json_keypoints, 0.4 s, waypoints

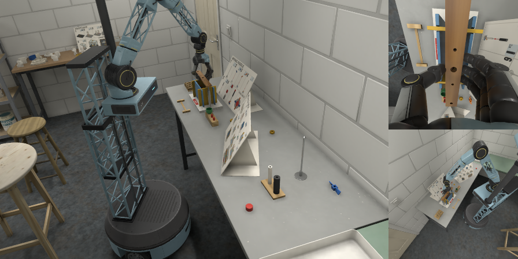R 400 528 196, 0 1 -100, 89 45 0, 32, tips 0 -28 175, 30 28 177, 0 28 178, -30 28 178. Base. Camera 855 -1483 1034, -23 82 -52, 97 21 -11
{"arm": {"points": [400.1, 526.7, 315.9, 376.6, 515.6, 195.9, 423.3, 539.4, 196.0], "thumb": [0.0, -27.9, 174.7], "index": [30.3, 28.0, 177.4], "middle": [0.0, 27.9, 177.6], "ring": [-30.3, 27.8, 177.9]}, "base": [0.0, 0.0, 0.000]}

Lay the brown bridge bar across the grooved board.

{"arm": {"points": [396.7, 527.7, 305.6, 381.9, 519.7, 185.3, 415.3, 536.7, 185.9], "thumb": [0.0, -10.4, 168.9], "index": [30.3, 18.2, 174.6], "middle": [0.0, 17.0, 174.6], "ring": [-30.3, 18.7, 174.9]}}
